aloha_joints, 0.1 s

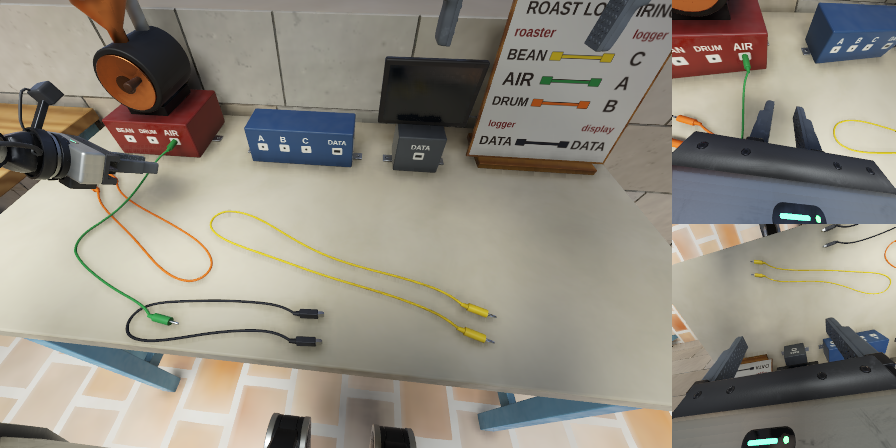R joints 142 29 -110 92 -45 97 -122, 386 -116 348, 0 0 -100, 0 100 0, 110. L joints 105 89 -119 103 -78 27 -20, 496 403 93, 70 -31 -64, -41 -91 -1, 28. Torso joints 396. Base. Head 5 50. Camera 117 7 415, 64 6 -77, 10 -100 0
[1.825, 1.553, -2.071, 1.805, -1.356, 0.475, -0.351, 0.26, 2.479, 0.499, -1.926, 1.602, -0.793, 1.689, -2.136, 1.00, 0.396, 0.000, 0.000, 0.000, 0.095, 0.872]

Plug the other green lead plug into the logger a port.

[1.812, 1.627, -2.050, 1.829, -1.091, 0.580, -0.726, 0.26, 2.479, 0.500, -1.926, 1.602, -0.793, 1.689, -2.136, 1.00, 0.396, 0.000, 0.000, 0.000, 0.095, 0.872]
